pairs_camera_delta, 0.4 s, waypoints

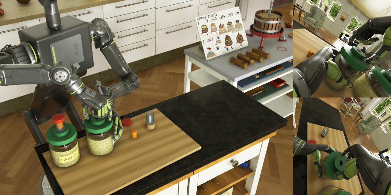R -180 74 1203, 1 83 56, 100 4 -9, 45, tips 15 6 124, 15 88 125, 7 43 74, -10 40 66, -22 39 60. L -173 135 1255, -39 72 -57, -89 -14 43, 96, tips 16 15 122, 21 -108 123, 4 -103 126, -12 -99 122, -28 -105 102. Base. Camera 888, -2 -83 -56

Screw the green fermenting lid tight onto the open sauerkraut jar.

R: position x=+0 y=+0 z=+0 rotation rx=-0.1 ry=+0.0 rz=+0.0 grip=-9 thumb thumb_x=+0 thumb_y=+6 thumb_z=+0 index index_x=+0 index_y=-9 index_z=+0 middle middle_x=+0 middle_y=+0 middle_z=+0 ring ring_x=+0 ring_y=+0 ring_z=+0 little little_x=+1 little_y=+0 little_z=-1 | L: position x=+0 y=+0 z=+0 rotation rx=-0.2 ry=+0.0 rz=+0.0 grip=-5 thumb thumb_x=-3 thumb_y=-16 thumb_z=+3 index index_x=+0 index_y=+15 index_z=+4 middle middle_x=+0 middle_y=+9 middle_z=+0 ring ring_x=+0 ring_y=+5 ring_z=+1 little little_x=+0 little_y=+0 little_z=+0 | base forward=+0 left=+0 turn_left=+0.0
